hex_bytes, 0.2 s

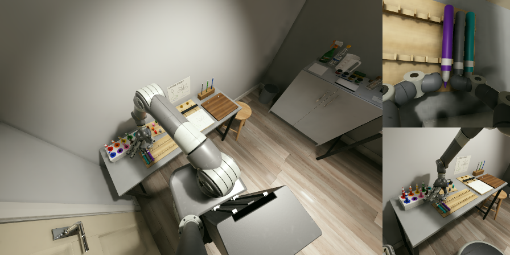R -344 923 378, 4 82 -56, -73 -36 -58, 10, tips 0 -18 158, 30 122 159, 0 15 160, -30 125 157. Base. Camera 1703, 0 85 53, 100 0 0

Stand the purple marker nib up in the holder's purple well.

7EE7FF82A800800800EF5800800800800800800800800800800800800800800800
